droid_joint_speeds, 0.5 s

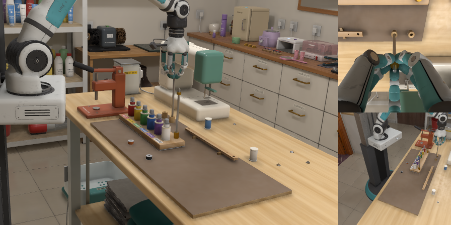R joints -25 27 91 0 62 -28, 580 246 1009, 0 0 -100, 60 80 0, 12, tips 0 -13 146, 12 -4 147, 8 11 147, -9 12 146, -13 -4 147. Torso joints 653. Camera 179 -1447 1410, 21 93 -31, 98 -21 5

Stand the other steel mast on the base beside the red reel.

[-0.19, -0.37, 0.34, 0.00, 0.03, 0.19, 1.00, 0.000, 0.008, -0.005, -0.009, 0.003, -0.006, -0.004, -0.006, -0.007, 0.006, -0.008, -0.007, 0.009, 0.002, -0.006, 0.000]
